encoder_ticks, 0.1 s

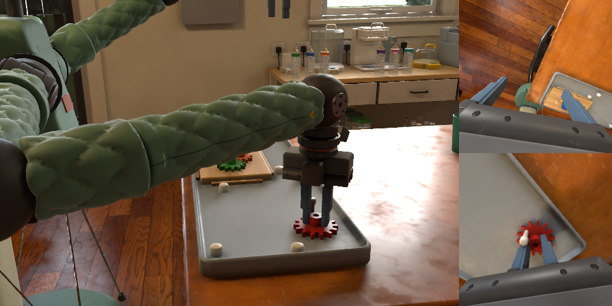R joints -32 90 36 113 91 -93 -27, 587 -625 48, 0 0 -100, 77 -64 0, 22. L joints 118 31 -92 88 -67 103 -121, 786 88 367, 0 0 -100, 0 -100 0, 110. Torso joints 443. Camera 253 -1308 420, 24 92 -32, 96 -26 -3
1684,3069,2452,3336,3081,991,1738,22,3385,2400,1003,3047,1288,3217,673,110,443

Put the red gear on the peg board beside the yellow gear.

1689,3085,2450,3357,3095,995,1768,0,3385,2401,1003,3047,1288,3217,672,110,444
